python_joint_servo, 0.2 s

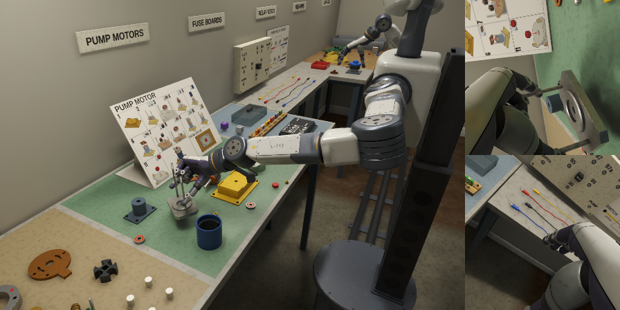R joints -47 65 93 129 93 -98 14, 305 -469 256, 0 0 -100, 100 0 0, 96, tips 15 -12 123, 21 106 124, 4 106 125, -13 107 122, -28 104 102. L joints 64 99 -82 99 48 -20 -17, 504 655 91, 38 68 -62, -85 52 5, 59, tips 16 5 125, 16 -94 126, 6 -45 63, -10 -42 57, -22 -41 51. Torso joints 660. Camera 5 1210 608, 44 -76 -48, -86 -51 0
right.servo_j([-0.818, 1.141, 1.618, 2.245, 1.626, -1.711, 0.246])
right.gripper.move(0.096)
right.move_thumb(0.015, -0.012, 0.123)
right.move_index(0.021, 0.106, 0.124)
right.move_middle(0.004, 0.106, 0.125)
right.move_ring(-0.013, 0.107, 0.122)
right.move_little(-0.028, 0.104, 0.102)
left.servo_j([1.116, 1.729, -1.428, 1.726, 0.842, -0.344, -0.301])
left.gripper.move(0.059)
left.move_thumb(0.016, 0.005, 0.125)
left.move_index(0.016, -0.094, 0.126)
left.move_middle(0.006, -0.045, 0.063)
left.move_ring(-0.010, -0.042, 0.057)
left.move_little(-0.022, -0.041, 0.051)
torso.move(0.660)

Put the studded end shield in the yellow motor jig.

right.servo_j([-0.818, 1.139, 1.618, 2.244, 1.626, -1.711, 0.245])
left.servo_j([1.022, 1.772, -1.256, 1.752, 1.404, -0.409, -0.885])
left.gripper.move(0.044)
left.move_thumb(0.015, -0.018, 0.127)
left.move_index(0.016, -0.074, 0.128)
left.move_ring(-0.011, -0.042, 0.056)
